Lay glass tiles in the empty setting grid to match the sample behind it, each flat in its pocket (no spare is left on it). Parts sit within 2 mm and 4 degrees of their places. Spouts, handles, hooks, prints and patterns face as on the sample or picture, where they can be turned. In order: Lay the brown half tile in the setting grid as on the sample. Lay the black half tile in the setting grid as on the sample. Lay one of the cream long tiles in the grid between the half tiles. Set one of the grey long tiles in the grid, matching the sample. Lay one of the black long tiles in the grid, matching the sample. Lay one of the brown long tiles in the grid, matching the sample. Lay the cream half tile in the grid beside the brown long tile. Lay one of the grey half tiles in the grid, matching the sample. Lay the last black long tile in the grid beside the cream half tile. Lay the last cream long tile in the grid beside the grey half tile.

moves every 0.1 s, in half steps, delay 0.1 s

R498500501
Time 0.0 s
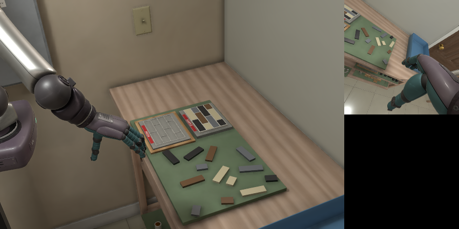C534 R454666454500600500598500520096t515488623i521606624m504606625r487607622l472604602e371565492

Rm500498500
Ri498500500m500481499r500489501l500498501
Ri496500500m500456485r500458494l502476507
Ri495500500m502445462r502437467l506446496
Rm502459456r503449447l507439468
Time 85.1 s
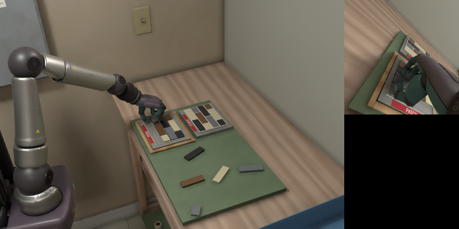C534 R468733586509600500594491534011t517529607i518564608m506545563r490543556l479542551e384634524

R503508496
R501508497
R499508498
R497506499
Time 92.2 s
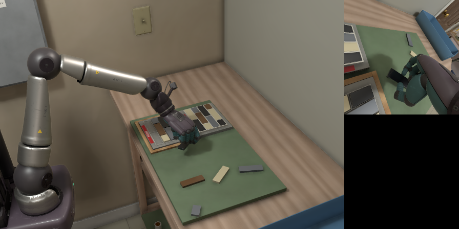C534 R496729542502600499588498453010t517529607i518564608m507544564r490541557l478541552e395638530

R432496542501448497500m500501499r500501499l500501499
R432498542501448497500
R430498543501448497500
R430498543501448497500
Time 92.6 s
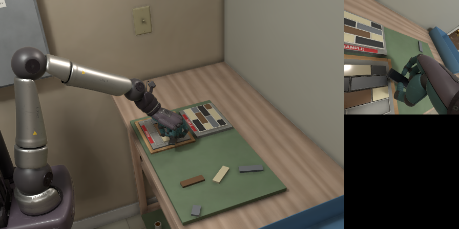C534 R486729549504600499598496480011t517529607i518564608m507545563r490542556l478542551e388633521

R432500542501448497500
R437502539501448497500
R444508536500448496500
R454512528502450495500
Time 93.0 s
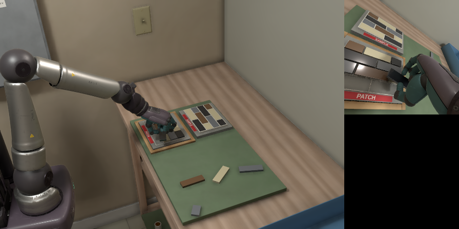C534 R476729556506600500599494509011t517529607i518564608m507545563r490542556l478542551e383630512

R467518518503458496500
R480520509502468499500
R489516504502480499500
hold
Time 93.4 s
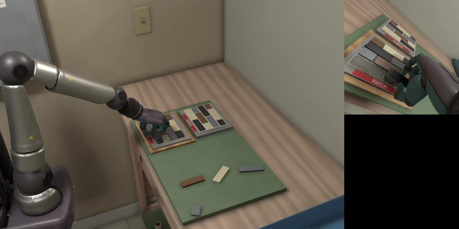C534 R471732559507600502595492531011t517529607i518564608m507545563r490542556l478542551e382629508

hold
R498500497500498500500
hold
hold
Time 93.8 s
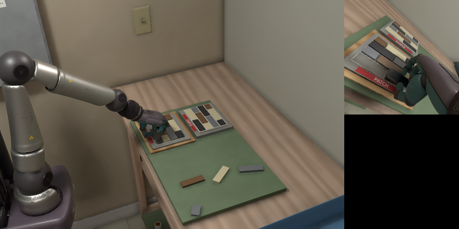C534 R470733560507600503594492534011t517529607i518564608m507545563r490542556l478542551e383629508

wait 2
R499504498500498500500
R500508496502496499500
R500510496
R500508496
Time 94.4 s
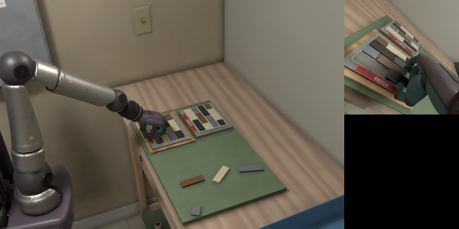C534 R470733560507600503593492535011t517529607i518564608m507545563r490542556l478542551e383629508

R499506498
R497504499500500500500
R497504499
R499504498
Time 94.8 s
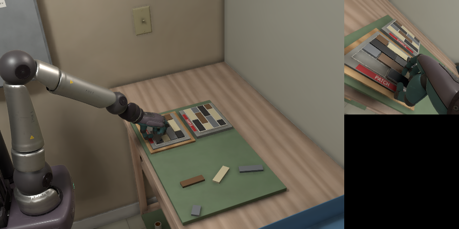C534 R470735560508600503593492536011t517529607i518564608m507545563r490542556l478542551e384630509

R499504498
hold
hold
hold
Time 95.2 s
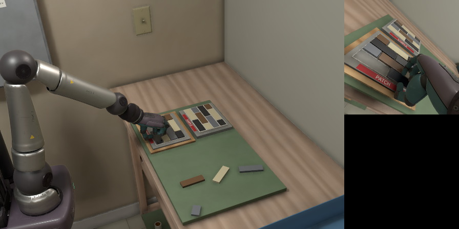C534 R470735560508600503593492536011t517529607i518564608m507545563r490542556l478542551e384630509

Rt500503499i501496499
R499498498t501500500i500499500
R498494497t500498500i500502500
R502490495500504500500t499495501i499504500
R509482488500512500500t499497500i499505500m500500501r500500501l500500501
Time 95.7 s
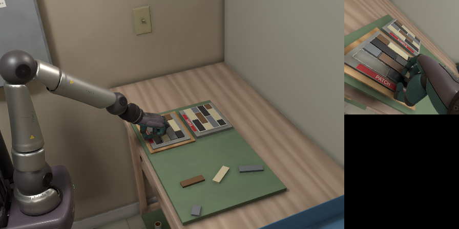C534 R470735560508600503593492535014t517526607i517566608m507545563r490542556l478542551e384630509

R522478478499522503500m500499505r500500503l500498503
R543476458499530503500t500501499m500499506r500499504l501497504
R564480437499536503500i500500499m500500506r500498507l500499503
R583484419499540503500m500500506r500499505l500500502
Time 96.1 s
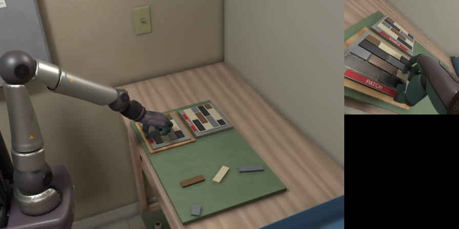C534 R474732556507600502597493524016t517525607i517569608m507544568r490541560l478540554e383630509

R595490408499540503500m500500505r500500504l500500502
R603494402500542504500r500500502
R606496398500542504500m500500502r500500502l500500502
R606498398499540503500
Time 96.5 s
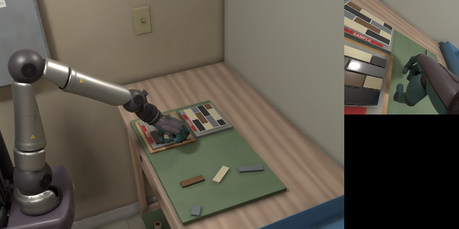C534 R492731540504600500600496499015t517526607i517568607m507544573r490540565l478540557e391632514

R606498398499540503500r500500501l501500502
R605498396501540502500
R605498396501540502500
R601502401501540502500l500499501
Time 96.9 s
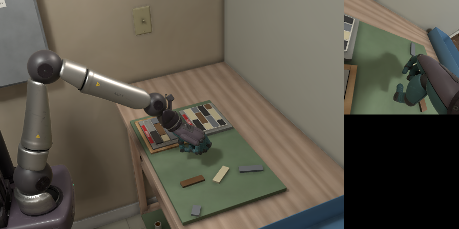C534 R507731526503600500598497480015t517526607i517568607m507544574r490540566l479540558e400634517

R594506409501540502500
R578516422501540502500
R560524439501538502500
R539528460501530502500
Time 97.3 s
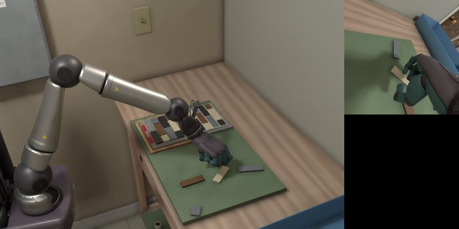C534 R522733510501600500590499456015t517526607i517568607m507544574r490540566l478539559e416642521

R523526476501522502500
R509518488500512500500
hold
hold
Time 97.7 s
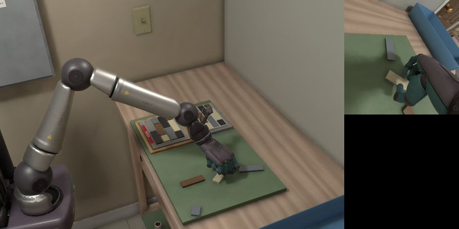C534 R525736508500600500585500448015t517526607i517568607m507544574r490540566l478539559e420646524

hold
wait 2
R499506498
R496510497
R496514497
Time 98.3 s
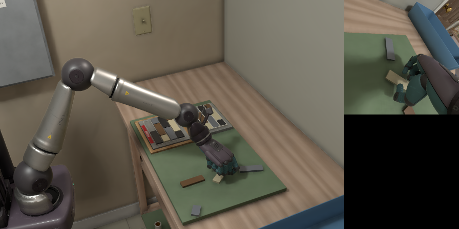C534 R525737508500600500585500448015t517526607i517568607m507544574r490540566l478539559e420646524

R496514497
hold
hold
hold
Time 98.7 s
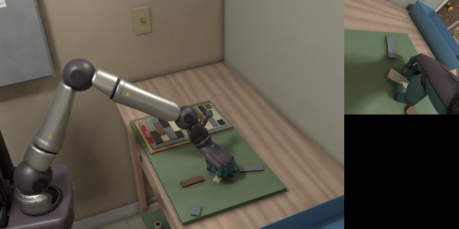C534 R525739507500600500585500448015t517526607i517568607m507544574r490540566l478539559e421647524

hold
Rt501505500i501495500
hold
hold
Rt500499500i499500500
